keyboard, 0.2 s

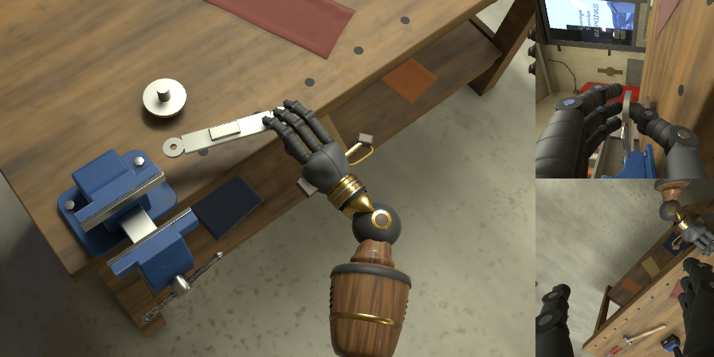R 392 579 409, 0 100 0, -99 0 13, 126, tips 0 -75 145, 23 74 147, 0 74 147, -23 74 147. L 53 934 520, -64 -7 76, -4 100 5, 5, tips 0 12 143, 23 -11 147, 0 -10 147, -23 -9 147. Camera 1020, 3 91 40, 100 -3 0

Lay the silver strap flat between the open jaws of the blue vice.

L> d1 r6 x5
